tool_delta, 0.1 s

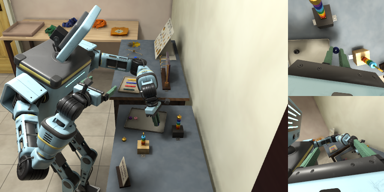R -169 552 898, 41 7 91, 90 14 -42, 110. L 86 912 1076, 23 97 -11, -43 0 -90, 20. Base. Camera 1014, 1 56 83, 100 -1 0

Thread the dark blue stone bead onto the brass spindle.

R500500500 L505547475495500519480 B500500500
